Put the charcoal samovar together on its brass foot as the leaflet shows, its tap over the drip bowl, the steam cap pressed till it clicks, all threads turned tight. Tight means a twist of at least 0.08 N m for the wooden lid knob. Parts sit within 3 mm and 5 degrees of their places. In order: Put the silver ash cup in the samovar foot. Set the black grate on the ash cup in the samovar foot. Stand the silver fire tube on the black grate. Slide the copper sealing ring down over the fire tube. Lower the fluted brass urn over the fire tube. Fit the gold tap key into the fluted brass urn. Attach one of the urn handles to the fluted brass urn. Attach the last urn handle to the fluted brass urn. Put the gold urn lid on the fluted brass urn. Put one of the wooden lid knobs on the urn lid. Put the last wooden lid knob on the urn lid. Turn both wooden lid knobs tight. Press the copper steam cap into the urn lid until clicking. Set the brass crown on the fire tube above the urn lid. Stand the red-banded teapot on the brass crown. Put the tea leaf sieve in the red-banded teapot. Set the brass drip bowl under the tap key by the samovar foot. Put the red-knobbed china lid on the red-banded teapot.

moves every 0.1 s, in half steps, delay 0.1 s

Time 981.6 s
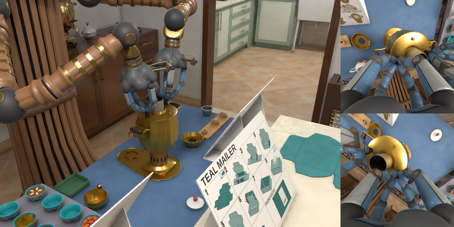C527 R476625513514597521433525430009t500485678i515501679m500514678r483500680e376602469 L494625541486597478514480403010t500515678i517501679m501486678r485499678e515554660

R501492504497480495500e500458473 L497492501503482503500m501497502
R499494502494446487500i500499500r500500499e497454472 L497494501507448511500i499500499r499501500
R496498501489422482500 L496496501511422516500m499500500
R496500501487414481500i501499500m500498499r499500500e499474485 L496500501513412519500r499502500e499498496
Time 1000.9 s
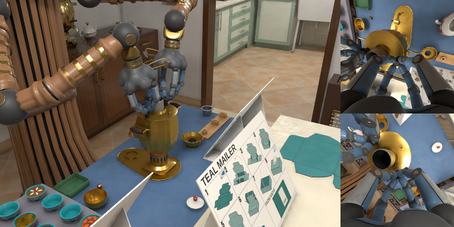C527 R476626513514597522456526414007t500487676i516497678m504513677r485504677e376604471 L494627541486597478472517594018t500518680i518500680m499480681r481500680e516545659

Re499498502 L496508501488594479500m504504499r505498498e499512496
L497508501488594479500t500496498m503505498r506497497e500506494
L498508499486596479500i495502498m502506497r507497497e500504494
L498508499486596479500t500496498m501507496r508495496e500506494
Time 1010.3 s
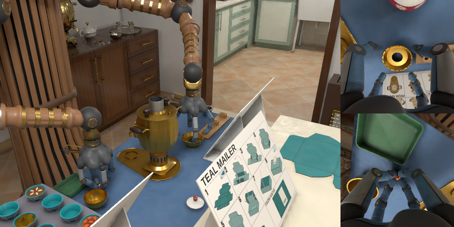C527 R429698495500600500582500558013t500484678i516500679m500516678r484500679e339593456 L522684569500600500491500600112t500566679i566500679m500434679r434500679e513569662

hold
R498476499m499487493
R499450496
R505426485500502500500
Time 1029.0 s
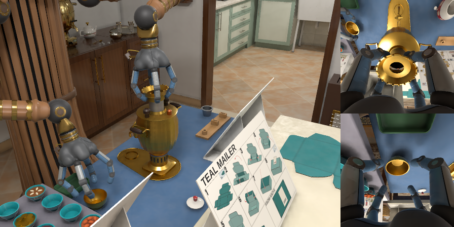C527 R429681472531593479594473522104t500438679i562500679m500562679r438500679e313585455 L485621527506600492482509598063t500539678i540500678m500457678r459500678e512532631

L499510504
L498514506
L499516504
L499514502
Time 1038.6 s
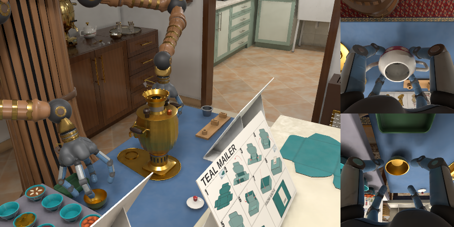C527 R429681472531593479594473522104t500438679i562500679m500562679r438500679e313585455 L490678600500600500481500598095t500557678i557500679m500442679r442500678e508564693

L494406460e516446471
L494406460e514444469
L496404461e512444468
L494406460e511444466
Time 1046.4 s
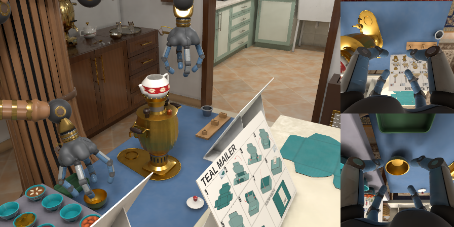C527 R429681472531593479594473522104t500438679i562500679m500562679r438500679e313585455 L513613575499600501481499598074t500547678i546500678m500454678r454500678e513529678

L538570578i502500500e487532561
L538572578e485534560
L536574577e483536558
Re503496499 L536572577499500497500e482534555
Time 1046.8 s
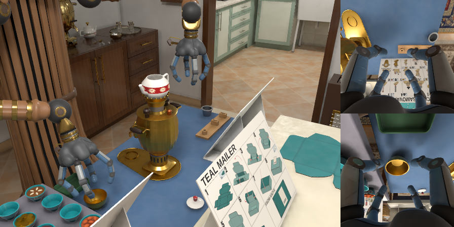C527 R429681472531593479594473522104t500438679i562500679m500562679r438500679e313585455 L522629592499600501481499598081t500550679i551500679m500450679r450500679e510538692

L536574577e481534551
L534574576
L533574574
L535574574
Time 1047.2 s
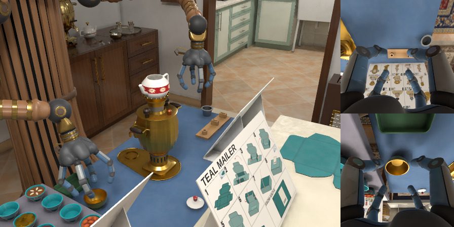C527 R429681472531593479594473522104t500438679i562500679m500562679r438500679e313585455 L530645608499600500481500598081t500550679i551500679m500450679r450500679e505546705

L535574574e481530534
L534576576e479530533
L534574576e477534532
L533572574e479534527
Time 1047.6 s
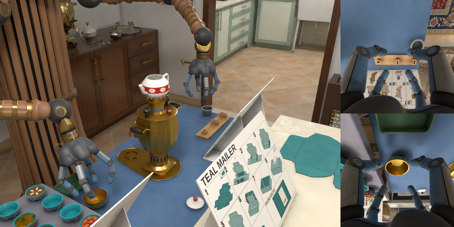C527 R429681472531593479594473522104t500438679i562500679m500562679r438500679e313585455 L538661624499600500481500598081t500550679i551500679m500450679r450500679e500554714

L531570571e480534523
L530564564e484530516
L522548549e488522511
L513532532e494512504
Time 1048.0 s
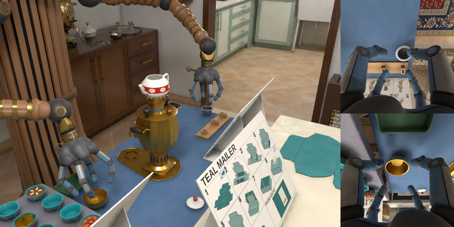C527 R429681472531593479594473522104t500438679i562500679m500562679r438500679e313585455 L545676640499600500481500598081t500550679i551500679m500450679r450500679e495562719

L505514516e497504503
hold
hold
L498500499
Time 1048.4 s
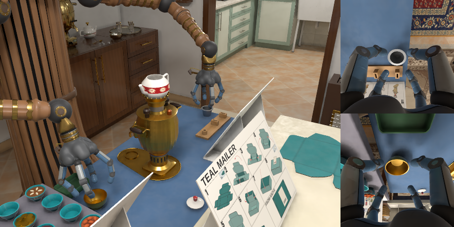C527 R429681472531593479594473522104t500438679i562500679m500562679r438500679e313585455 L547681644500600500481500598081t500550679i551500679m500450679r450500679e494564720

hold
hold
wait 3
L497500497
hold
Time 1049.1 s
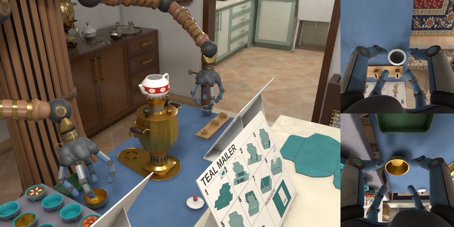C527 R429681472531593479594473522104t500438679i562500679m500562679r438500679e313585455 L547681644500600500481500598081t500550679i551500679m500450679r450500679e494564720

hold
hold
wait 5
L497516501500502500500
L499532504
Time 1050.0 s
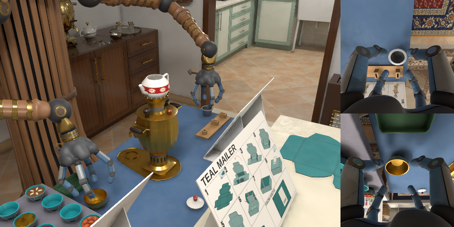C527 R429681472531593479594473522104t500438679i562500679m500562679r438500679e313585455 L547681644500600500481500598081t500550679i551500679m500450679r450500679e494564720

L497534501
L497526501
L499514502
hold
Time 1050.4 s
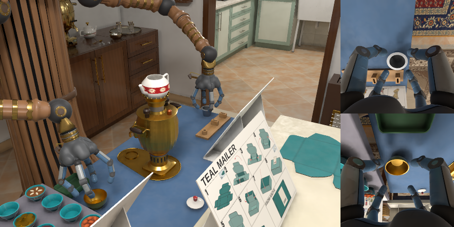C527 R429681472531593479594473522104t500438679i562500679m500562679r438500679e313585455 L547687644500600500482499598081t500550679i551500679m500450679r450500679e494568719

hold
Lt500497500i498500500m500503500r503500500
Lt500492500i492500500m500509500r509500500
L498500499t500488500i488500500m500513500r513500500
Lt500488500i488500500m500513500r513500500
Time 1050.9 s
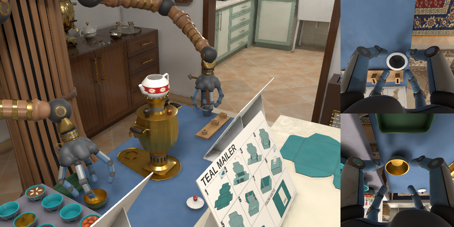C527 R429681472531593479594473522104t500438679i562500679m500562679r438500679e313585455 L547688644500600500482500598072t500545679i547500679m500454679r455500679e493569719

Lt500488500i488500500m500513500r513500500
Lt500488500i488500500m500513500r513500500
Lt500489500i488500500m500511500r508500500
Lt500495500i497500500m500502499r502499499
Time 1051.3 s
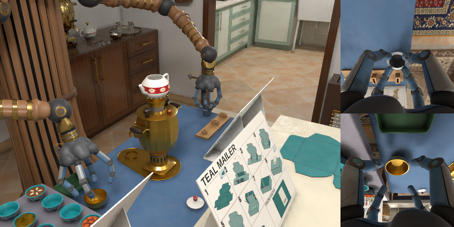C527 R429681472531593479594473522104t500438679i562500679m500562679r438500679e313585455 L547687644500600500482500598046t500532679i535500679m500467680r467501680e493568719

Lt500497498i495500497m500506497r507499497
Lt500494496i491500495m500511495r511500495
Lm500512495r512500495
hold
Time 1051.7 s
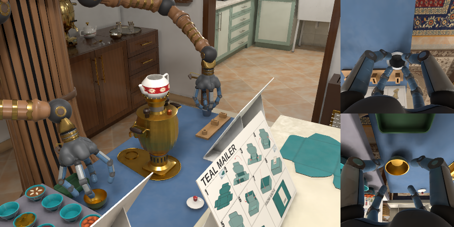C527 R429681472531593479594473522104t500438679i562500679m500562679r438500679e313585455 L547687644500600500482500598044t500531679i534500680m500467680r467500680e493568719

hold
L498480499
L495456496e504466506
L490438480e511456499
L483430463e513460494
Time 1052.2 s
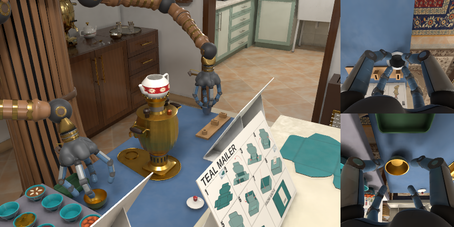C527 R429681472531593479594474522104t500438679i562500679m500562679r438500679e313585455 L547681643500600500482500598044t500531679i534500680m500467680r467500680e494565720

L477424448e517456487
L473420441e518456483
L470418438e519456479
L468418437499500502500e521454475
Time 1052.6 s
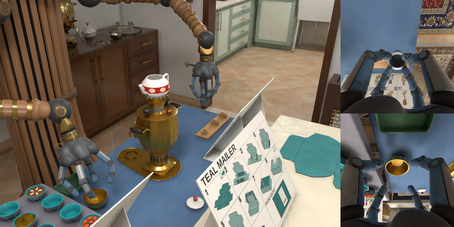C527 R429681472531593479594473522104t500438679i562500679m500562679r438500679e313585455 L543666633500600500482500598044t500531679i534500680m500467680r467500680e496556718

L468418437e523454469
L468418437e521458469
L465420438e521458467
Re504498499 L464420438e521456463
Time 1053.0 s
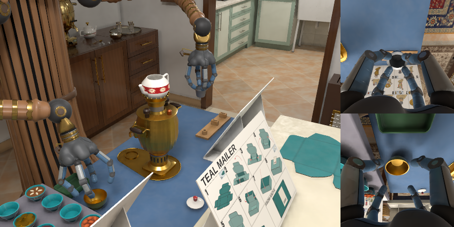C527 R429681472531593479594473522104t500438679i562500679m500562679r438500679e313585455 L536648620500600500482500598044t500531679i534500680m500467680r467500680e501546713

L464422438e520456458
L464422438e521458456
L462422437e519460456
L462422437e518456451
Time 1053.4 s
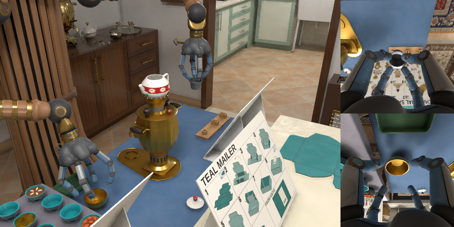C527 R429681472531593479594473521104t500438679i562500679m500562679r438500679e313585455 L528630606500600500482500598042t500530679i533500679m500469680r469500680e504537705

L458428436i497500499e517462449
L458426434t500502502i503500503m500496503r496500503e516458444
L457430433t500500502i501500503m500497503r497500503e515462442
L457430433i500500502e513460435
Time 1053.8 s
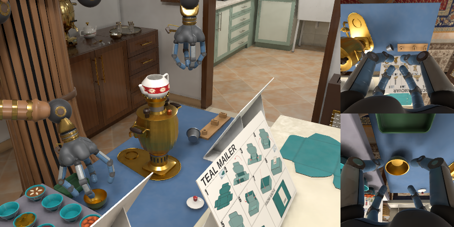C527 R429681472531593479594473522104t500438679i562500679m500562679r438500679e313585455 L519611590500600500482500598030t500526678i527500678m500477677r477500677e508527694

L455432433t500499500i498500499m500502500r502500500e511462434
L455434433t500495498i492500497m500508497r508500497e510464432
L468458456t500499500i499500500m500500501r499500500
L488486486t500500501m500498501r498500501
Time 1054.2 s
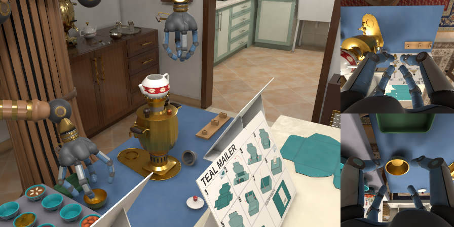C527 R429681472531593479594473522104t500438679i562500679m500562679r438500679e313585455 L509597575500600500482500598024t500523678i523500677m500479677r479500677e510519680

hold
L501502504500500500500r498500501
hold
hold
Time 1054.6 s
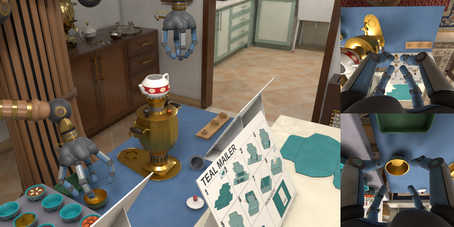C527 R429681472531593479594473522104t500438679i562500679m500562679r438500679e313585455 L509596574500600501482499598029t500524679i525500678m500476679r476500679e510518678

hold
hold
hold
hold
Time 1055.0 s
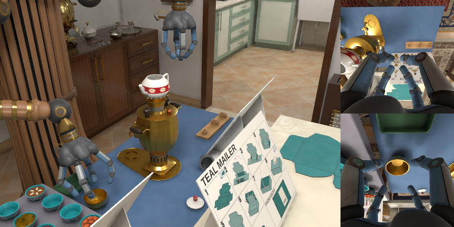C527 R429681472531593479594473522104t500438679i562500679m500562679r438500679e313585455 L509596574500600501482499598029t500524679i525500678m500476679r476500679e510518678

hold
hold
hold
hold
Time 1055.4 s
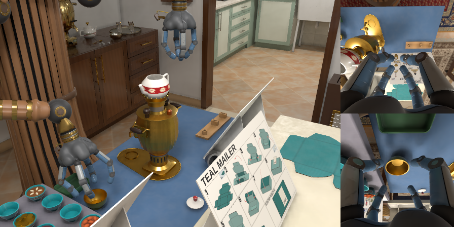C527 R429681472531593479594473522104t500438679i562500679m500562679r438500679e313585455 L509596574500600501482499598029t500524679i525500678m500476679r476500679e510518678

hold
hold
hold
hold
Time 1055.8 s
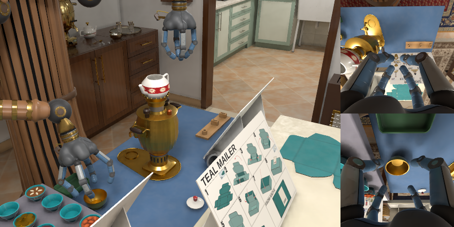C527 R429681472531593479594473522104t500438679i562500679m500562679r438500679e313585455 L509596574500600501482499598029t500524679i525500678m500476679r476500679e510518678

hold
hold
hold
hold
